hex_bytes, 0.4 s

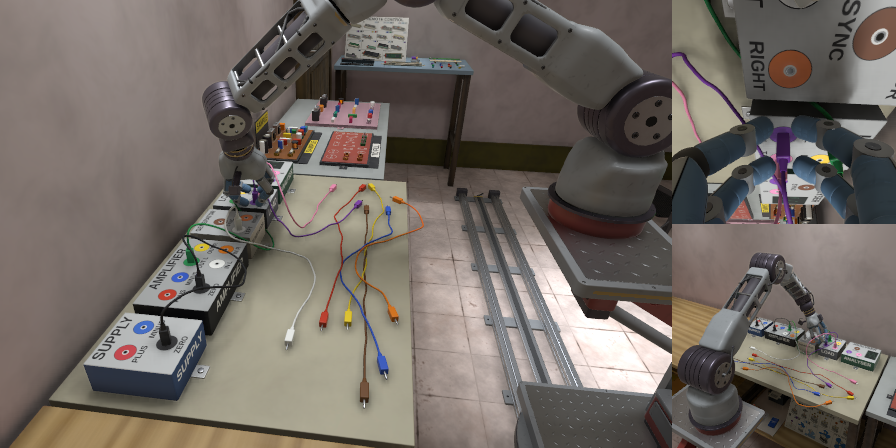R -180 432 887, 3 88 48, -100 1 4, 13, tips 18 -15 146, 18 14 146, -18 15 146, -18 -15 146. Base. Camera 514, 1 49 87, 100 -2 0

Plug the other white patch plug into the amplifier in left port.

7BA7F66B280688D7FBD788008008008008008008007E880180080F801800800800
